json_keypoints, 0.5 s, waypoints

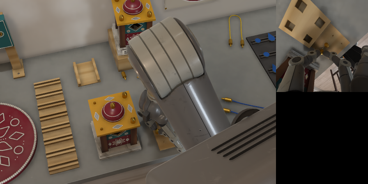R 420 -31 856, -5 -2 -100, -92 -40 5, 8, tips 0 -17 175, 30 122 159, 0 14 177, -30 123 159. Base. Camera -81 334 1931, 50 -29 -82, -49 -87 1
{"arm": {"points": [425.5, -28.0, 975.4, 432.6, -25.5, 854.8, 407.4, -36.4, 856.3], "thumb": [0.0, -17.1, 175.5], "index": [30.3, 122.4, 158.7], "middle": [0.0, 13.7, 177.4], "ring": [-30.3, 122.9, 158.5]}, "base": [0.0, 0.0, 0.000]}

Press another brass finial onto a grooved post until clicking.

{"arm": {"points": [426.9, -16.5, 1072.2, 430.1, -15.3, 951.8, 411.9, -23.4, 952.9], "thumb": [0.0, 1.0, 167.6], "index": [30.3, 106.9, 169.7], "middle": [0.0, -12.8, 163.9], "ring": [-30.3, 107.2, 169.5]}, "base": [0.1, 0.0, 0.000]}
